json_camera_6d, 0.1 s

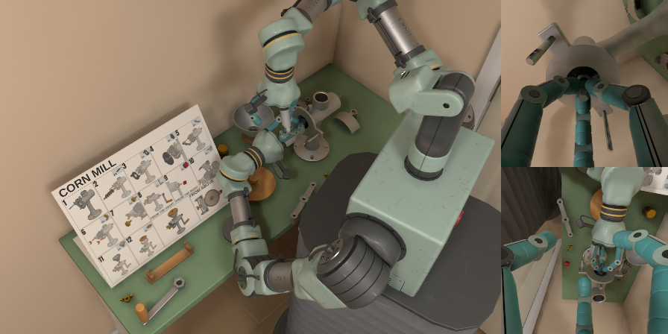R 61 -102 1209, 0 62 79, -30 -75 59, 68, tips 0 -42 146, 37 21 146, -36 21 147. L 129 -114 1447, 73 -55 40, 1 60 80, 6, tips 0 10 146, 10 -7 146, -9 -7 146. Base. Camera 1227, 0 -62 -79
{"right": {"position": [0.061, -0.102, 1.209], "rotation": [-0.953, 0.240, -0.185, -0.303, -0.751, 0.587], "gripper": 0.068, "thumb": [0.000, -0.042, 0.146], "index": [0.037, 0.021, 0.146], "middle": [-0.036, 0.021, 0.147]}, "left": {"position": [0.129, -0.114, 1.447], "rotation": [0.679, 0.584, -0.445, 0.007, 0.601, 0.799], "gripper": 0.006, "thumb": [0.000, 0.010, 0.146], "index": [0.010, -0.007, 0.146], "middle": [-0.009, -0.007, 0.146]}, "base": [0.000, 0.000, 0.000]}

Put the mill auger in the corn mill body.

{"right": {"position": [0.061, -0.103, 1.209], "rotation": [-0.953, 0.240, -0.186, -0.303, -0.750, 0.587], "gripper": 0.068, "thumb": [0.000, -0.042, 0.146], "index": [0.037, 0.021, 0.146], "middle": [-0.036, 0.021, 0.146]}, "left": {"position": [0.132, -0.116, 1.446], "rotation": [0.678, 0.585, -0.445, 0.006, 0.601, 0.800], "gripper": 0.000, "thumb": [0.000, 0.011, 0.146], "index": [0.010, -0.007, 0.147], "middle": [-0.009, -0.007, 0.147]}, "base": [0.000, 0.000, 0.000]}
